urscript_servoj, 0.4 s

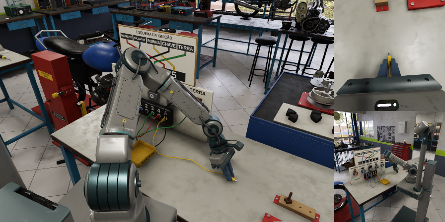R joints -26 60 -59 121 55 26 37, 433 -245 15, -10 -43 -90, -98 22 0, 11. Torso joints 591. Base. Camera -230 -280 714, 77 35 -54, 41 -91 -1
servoj([-0.4463, 1.0468, -1.0232, 2.1205, 0.9615, 0.4601, 0.6471])
rq_move(229)
set_torso([0.591])
set_base([0.000, 0.000, 0.0000])

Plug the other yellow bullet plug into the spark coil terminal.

servoj([-0.5371, 0.9871, -1.1321, 2.1468, 0.8984, 0.5238, 0.6293])
rq_move(255)
set_base([0.000, 0.000, -0.0005])
